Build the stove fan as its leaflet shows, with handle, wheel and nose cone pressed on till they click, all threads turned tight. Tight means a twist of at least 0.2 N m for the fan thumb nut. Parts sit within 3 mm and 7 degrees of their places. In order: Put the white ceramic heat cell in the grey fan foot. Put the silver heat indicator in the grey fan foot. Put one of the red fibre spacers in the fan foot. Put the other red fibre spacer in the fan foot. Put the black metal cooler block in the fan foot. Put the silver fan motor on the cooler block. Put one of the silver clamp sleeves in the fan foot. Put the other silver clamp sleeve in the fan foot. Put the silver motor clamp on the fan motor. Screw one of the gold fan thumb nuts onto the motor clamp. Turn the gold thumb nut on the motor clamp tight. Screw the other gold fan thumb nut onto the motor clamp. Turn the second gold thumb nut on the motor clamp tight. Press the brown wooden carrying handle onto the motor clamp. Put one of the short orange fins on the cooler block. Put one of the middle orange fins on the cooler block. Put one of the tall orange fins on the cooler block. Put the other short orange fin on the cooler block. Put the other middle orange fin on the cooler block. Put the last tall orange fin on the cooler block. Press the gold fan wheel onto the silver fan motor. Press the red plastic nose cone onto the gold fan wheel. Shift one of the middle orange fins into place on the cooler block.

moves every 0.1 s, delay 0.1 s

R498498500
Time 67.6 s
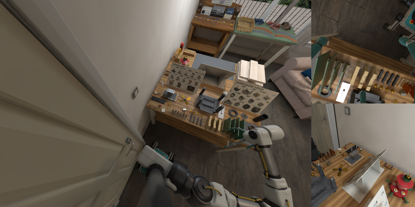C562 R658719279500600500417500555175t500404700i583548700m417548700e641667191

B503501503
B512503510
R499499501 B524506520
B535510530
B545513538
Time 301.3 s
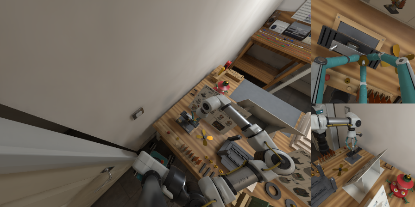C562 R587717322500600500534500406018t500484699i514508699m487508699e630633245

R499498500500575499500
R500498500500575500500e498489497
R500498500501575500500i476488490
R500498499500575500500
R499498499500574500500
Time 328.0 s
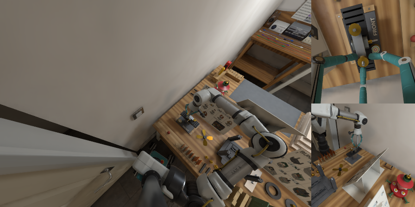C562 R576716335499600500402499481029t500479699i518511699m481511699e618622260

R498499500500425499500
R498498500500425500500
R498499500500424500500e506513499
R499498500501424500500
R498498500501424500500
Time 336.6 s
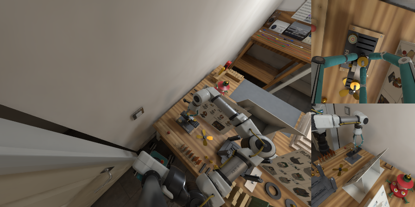C562 R575716336500600500576500565030t500479699i519511700m481510699e623638261

R499499500500424500500e502508500
R499499500500433500500t500505500i496498500m504498500
R499498499500449500500
R498498499500467500500t500505500i496498500m504498500
Rt500499500i496497500m504498500
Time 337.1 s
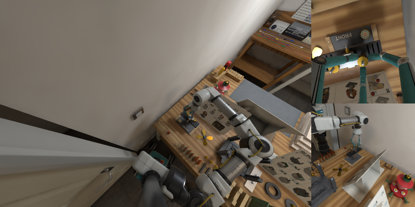C562 R575716335500600500493500600023t500482700i515509700m484509699e624640261

Ri495497500m501500500
Rt500503499i498499499m502499499
Rt500510497i490494496m510495496
R499500500t500515495i484491492m517491493
R499499500500504499500i484490493
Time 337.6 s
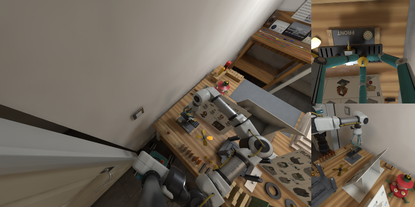C562 R575716335500600500484500599020t500483699i514508699m485508699e624641261

R499499500500524499500
R499499500500547499500i484491494
R499499500501564500500e500493498
R499499500501572500500t500512497i482494494m514490495
R499499500501574500500t500513496i481494493m515489494
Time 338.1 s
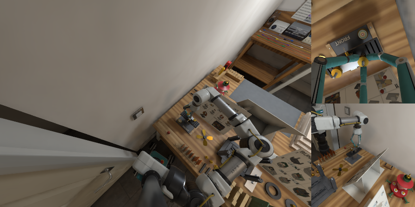C562 R575716335500600500544500590019t500484699i514506699m487509699e623639261

R499499500500575500500t500515495i479493492m517488493
R499499500500576500500t500517494i477491491m520486491
R499499500500576500500i476490490m521486491e499491498
R499499500500576500500
R499499500500576500500i476491491
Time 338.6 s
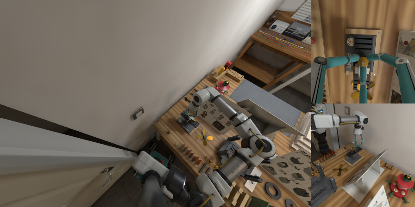C562 R576717336500600500600500504018t500484699i513507699m486508699e623636261

R499499500500576500500e498491499
R498499500500576500500
R498499499500576499500
R498499499500575499500e497489499
R498499499500575500500
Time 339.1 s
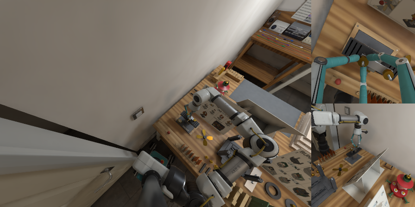C562 R575717335500600500551500414018t500485698i513507699m486508699e621631261

R498499499500575500500
R498499499500576500500i476492491
R498499500500576500500e495487500
R498499500500576500500
R498499500500576499500
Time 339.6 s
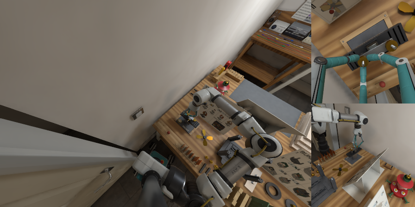C562 R575716335500600500448500415018t500485698i513508699m486509699e619626260

R498499500500576500500
R498499500500576500500i475492491
R498499500500576500500e494486499
R498499500500575499500
R497499501500575499500
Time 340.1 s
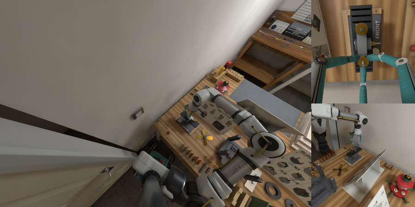C562 R575716335500600500400500505018t500485698i513508699m486508699e617620261

R498499501500573500500t500512496i481494493m517489493
R498499501501560500500t500504499i494498498m506496498
R499499501501543500500t500499500i501500500m500501500
R499499501500524500500t500499500i501501500m499501500
Rt500499500i501502500m498501500
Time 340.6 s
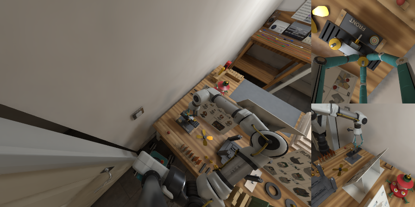C562 R575716336500600500433500574022t500482699i516507699m485510699e614615261

R499499500500504500500t500499500i501503500m497501500
Rm498501500
hold
hold
R498499500500476500500e503505500
